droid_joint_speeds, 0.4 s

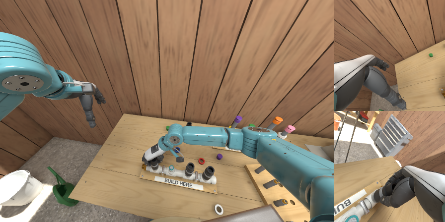R joints 56 26 -84 97 70 -49 -25, 366 8 127, 0 0 -100, 0 100 0, 32, tips 15 22 124, 21 69 126, 4 70 125. L joints 79 41 -51 127 59 -110 67, 441 173 439, 0 0 -100, -100 0 0, 96, tips 15 12 123, 21 -106 124, 4 -106 125. Torso joints 399. Base. Camera 122 -14 701, 72 -13 -68, -17 -98 0

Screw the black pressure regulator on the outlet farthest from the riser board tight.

[-0.13, 0.06, 0.06, 0.19, -0.54, 0.01, 0.74, 0.84, 0.010, 0.075, -0.043, -0.001, -0.053, -0.027, 0.001, -0.029, -0.012, 0.00, 0.00, 0.00, 0.00, 0.00, 0.00, 0.00, 0.00, 0.000, 0.000, 0.000, 0.000, 0.000, 0.000, 0.000, 0.000, 0.000, 0.000, 0.000, 0.000, 0.000]
